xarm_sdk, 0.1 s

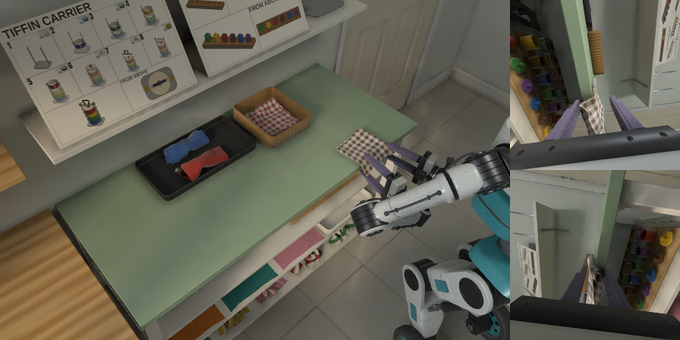R 464 168 778, 88 48 0, 0 0 -100, 40. L 429 289 782, 98 18 0, 0 0 100, 70. Base. Camera -444 1046 1942, 63 -24 -74, -35 -94 0
right.set_servo_cartesian([464.2, 168.1, 778.0, -90.1, 0.1, -61.6])
right.set_gripper_position(268)
left.set_servo_cartesian([429.4, 288.9, 782.0, 90.1, 0.3, 100.2])
left.set_gripper_position(465)
base.move(0.0, 0.0, 0.0)

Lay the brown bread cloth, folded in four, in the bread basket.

right.set_servo_cartesian([464.2, 168.2, 779.1, -90.1, 0.0, -61.6])
right.set_gripper_position(229)
left.set_servo_cartesian([424.6, 287.5, 784.9, 89.9, -0.2, 100.2])
left.set_gripper_position(445)
base.move(0.1, 0.0, 0.0)
